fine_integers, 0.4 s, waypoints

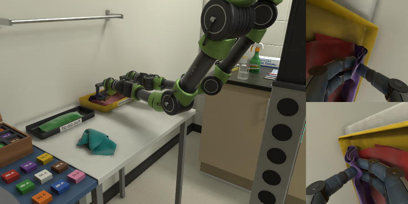R 809 -123 53, 81 -1 -59, -58 16 -80, 0, tips 0 -7 141, 12 8 145, -12 8 145. L 812 61 54, 81 -1 -59, 59 15 80, 0, tips 0 7 141, 12 -9 145, -12 -9 145. Base. Camera -179 1007 549, 51 -78 -37, -83 -56 2
80946,-12297,5312,-14968,17716,-7759,0,0,-696,14100,1151,760,14467,-1152,842,14475,81191,6081,5406,15163,17505,7609,0,0,671,14085,1151,-879,14456,-1152,-920,14451,0,0,0

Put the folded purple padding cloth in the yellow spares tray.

79208,-12190,4472,-16073,18708,-6727,0,0,1288,12984,1151,-1116,13551,-1152,-1138,13469,79500,6152,4525,16291,18461,6657,0,0,-1201,13053,1152,949,13540,-1152,942,13529,1,-4,-1
